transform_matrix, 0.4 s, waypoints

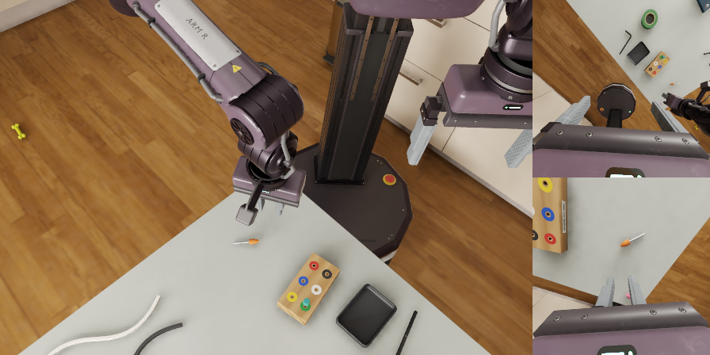R 434 -256 43, -11 3 -99, -26 -97 0, 24. L 512 -24 308, 0 0 -100, 0 -100 0, 110. Camera 840 -260 717, -57 -1 -82, -3 100 1
right matrix: 0.959 -0.259 -0.113 0.434 -0.257 -0.966 0.032 -0.256 -0.118 -0.002 -0.993 0.043; gripper: 0.024
left matrix: 1.000 -0.001 -0.002 0.512 -0.001 -1.000 0.002 -0.024 -0.002 -0.002 -1.000 0.308; gripper: 0.110

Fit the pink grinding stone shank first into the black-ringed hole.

right matrix: 0.969 0.214 -0.124 0.370 0.213 -0.977 -0.023 -0.251 -0.126 -0.004 -0.992 0.046
left matrix: 1.000 0.000 -0.001 0.512 0.000 -1.000 0.001 -0.024 -0.001 -0.001 -1.000 0.308
